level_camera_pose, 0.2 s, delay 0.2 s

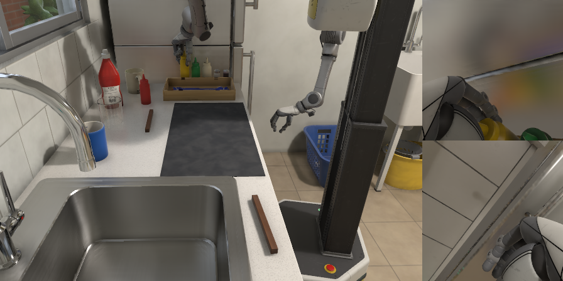R 347 738 1495, -26 97 5, -95 -26 17, 15, tips 16 35 135, 25 66 135, 7 66 135, -11 66 131. L -120 379 1460, 0 100 1, 59 1 -81, 33, tips 14 -24 134, 26 -73 136, 7 -74 135, -11 -47 60. Base. Camera 1400, 0 47 88, 100 0 0
R587684624474597505405474517015t500500500i500500500m500500500r500500500 L470595615500600501559501419033t500500500i500500500m500500500r500500500 B500500500

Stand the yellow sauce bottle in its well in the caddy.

Rr500499500 L470601615500600502559501419018t499479495i498511497m499510496
